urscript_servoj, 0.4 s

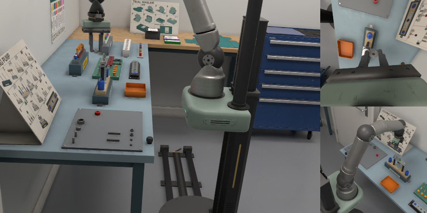R joints 20 19 22 99 -8 64 -103, 531 -21 227, 0 0 -100, 95 30 0, 27. Torso joints 544. Base. Camera 348 1527 598, -7 -93 -37, -100 4 7
servoj([0.3515, 0.3287, 0.3828, 1.7213, -0.1369, 1.1173, -1.8034])
rq_move(193)
set_torso([0.544])
set_base([0.000, 0.000, 0.0000])

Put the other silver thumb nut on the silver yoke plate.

servoj([0.5712, 0.2945, 0.4051, 1.6977, -0.1218, 1.1727, -2.4423])
rq_move(255)
